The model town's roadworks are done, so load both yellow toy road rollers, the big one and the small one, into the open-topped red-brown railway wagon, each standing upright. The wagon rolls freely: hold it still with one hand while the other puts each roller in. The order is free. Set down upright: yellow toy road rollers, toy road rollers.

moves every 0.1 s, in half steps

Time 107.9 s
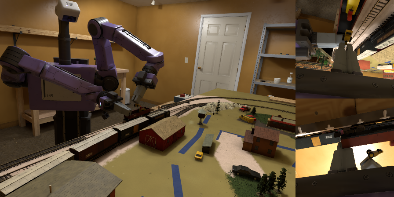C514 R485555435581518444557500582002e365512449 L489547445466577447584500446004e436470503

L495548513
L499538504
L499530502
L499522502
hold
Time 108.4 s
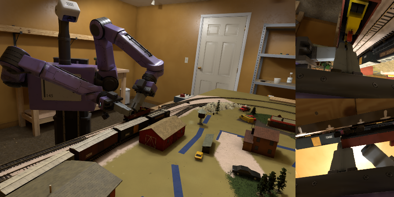C514 R485555435581518444557500582002e366512449 L489555446464578448583500444004e440471500

hold
L500500500
hold
hold
hold
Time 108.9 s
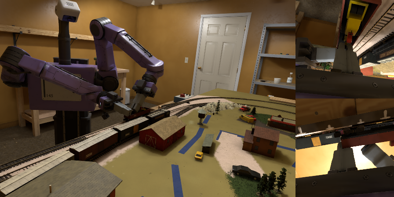C514 R485555435581518444557500582002e366512449 L489555446464578448583500444004e440471500

hold
hold
hold
L500500500500500500510
hold
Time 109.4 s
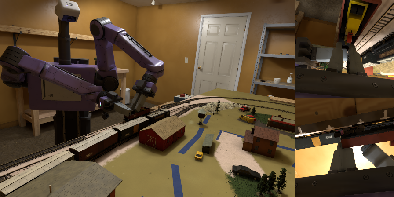C514 R485555435581518444557500582002e366512449 L489555446464578448583500444014e440471500

hold
hold
L498496499
L499480502
R500498500500500500514 L501460503500500500540
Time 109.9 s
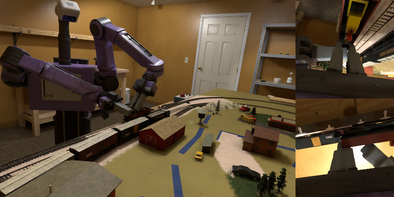C514 R485555435581518444557500582002e365512449 L489553446464578448583500444014e440471500

L506438506500500500540e483494524
L512422508500500500540e480498520
L518416515500500500524e481500510
L524418517e489500507
L525430519e497498503
